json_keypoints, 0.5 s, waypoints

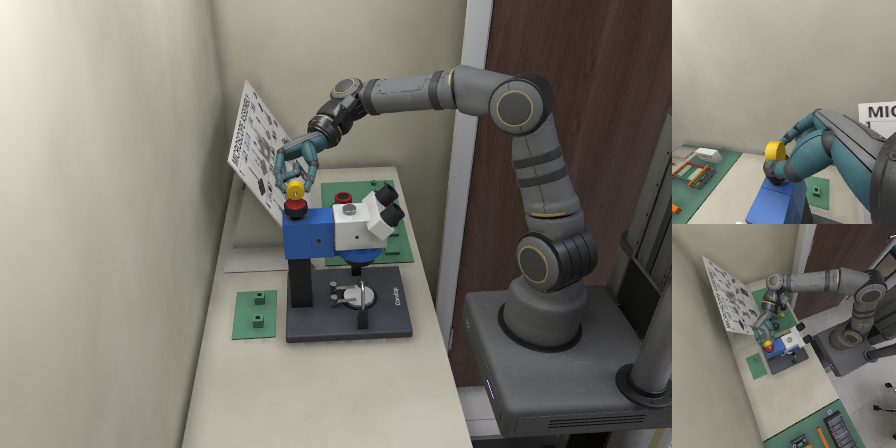R 496 -93 1086, 1 86 -50, 100 -2 0, 13, tips 12 22 104, 13 58 105, 5 37 54. Base. Camera 468 766 1597, -4 -82 -57, -100 6 -2
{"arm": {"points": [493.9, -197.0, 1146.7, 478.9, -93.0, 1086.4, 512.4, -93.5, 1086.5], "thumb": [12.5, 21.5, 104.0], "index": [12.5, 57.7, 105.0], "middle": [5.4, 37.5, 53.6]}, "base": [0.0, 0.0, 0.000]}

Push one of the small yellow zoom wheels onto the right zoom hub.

{"arm": {"points": [399.7, -273.8, 1092.5, 411.1, -169.2, 1033.9, 430.4, -169.9, 1040.0], "thumb": [13.9, 40.8, 98.1], "index": [15.1, 38.7, 99.0], "middle": [5.4, 37.9, 52.8]}}
